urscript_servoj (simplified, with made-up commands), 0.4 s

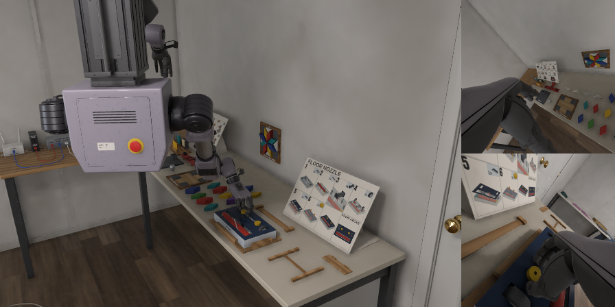R joints 36 2 31 -22 -97 143, 473 -376 68, -1 0 -100, -78 -63 1, 37, tips 15 19 125, 23 71 125, 5 71 126, -11 41 62, -27 38 56. L joints 81 -21 66 164 111 -171, 643 -31 668, 0 0 -100, -100 0 0, 96, tips 15 12 123, 26 -105 124, 5 -106 125, -16 -106 122, -40 -102 103. Torso joints 785. Base. Camera -1198 -352 967, 94 2 -35, 1 -100 -2
right: servoj([0.6252, 0.0265, 0.5486, -0.3855, -1.6954, 2.4924])
right: rq_move(156)
right: set_thumb([0.015, 0.019, 0.125])
right: set_index([0.023, 0.071, 0.125])
right: set_middle([0.005, 0.071, 0.126])
right: set_ring([-0.011, 0.041, 0.062])
right: set_little([-0.027, 0.038, 0.056])
left: servoj([1.4078, -0.3648, 1.1563, 2.8603, 1.9384, -2.9873])
left: rq_move(0)
left: set_thumb([0.015, 0.012, 0.123])
left: set_index([0.026, -0.105, 0.124])
left: set_middle([0.005, -0.106, 0.125])
left: set_ring([-0.016, -0.106, 0.122])
left: set_little([-0.040, -0.102, 0.103])
set_torso([0.785])
set_base([0.000, 0.000, 0.0000])

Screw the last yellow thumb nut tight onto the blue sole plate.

right: servoj([0.3901, -0.0133, 0.9027, -0.6313, -1.5417, 1.9978])
right: rq_move(167)
right: set_thumb([0.015, 0.022, 0.125])
right: set_ring([-0.011, 0.040, 0.066])
right: set_little([-0.027, 0.038, 0.059])
left: servoj([1.4085, -0.3648, 1.1550, 2.8608, 1.9377, -2.9867])
set_base([0.000, 0.000, 0.0002])
